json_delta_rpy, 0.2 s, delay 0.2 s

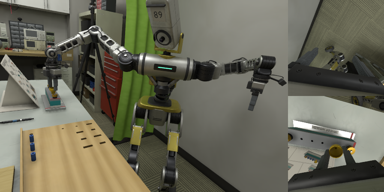R 86 -659 120, 0 0 -100, 40 92 0, 41. L 170 450 207, 0 0 -100, 87 -50 0, 110. Base. Camera 1013 -12 441, -95 -9 -30, -12 99 11

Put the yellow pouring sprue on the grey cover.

{"right": {"position": {"x": -0.1, "y": 0.5, "z": -5.2}, "grip": 0.27}}
